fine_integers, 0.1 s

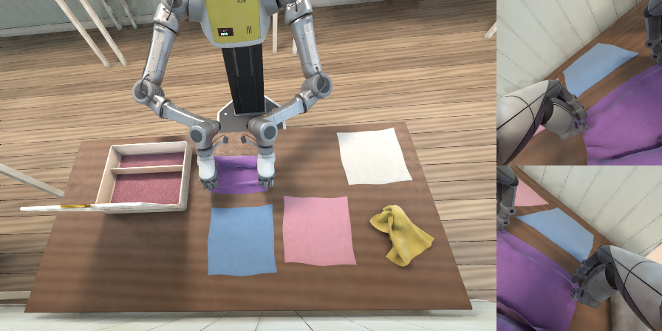R 740 -117 38, 5 0 -100, 100 0 5, 8, tips 17 38 134, 26 62 136, 6 61 136, -12 61 131. L 743 89 36, 5 0 -100, -100 0 -5, 3, tips 17 -41 134, 25 -60 136, 7 -59 135, -11 -61 131. Base. Camera 1143 103 999, -44 -7 -89, 1 100 -9
73969,-11702,3825,21913,21983,510,791,1651,3784,13354,2603,6246,13645,559,6144,13567,-1162,6113,13126,74265,8914,3634,-21948,21994,-485,313,1687,-4057,13448,2537,-6038,13560,672,-5943,13532,-1127,-6058,13145,0,0,0

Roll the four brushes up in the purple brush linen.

74344,-11662,3639,22008,22074,479,1622,1551,3284,13454,2503,6846,13645,559,6744,13567,-1162,6713,13126,74741,8949,3450,-22002,22048,-390,713,1687,-3757,13448,2437,-6338,13560,672,-6343,13532,-1127,-6358,13145,2,-3,-2
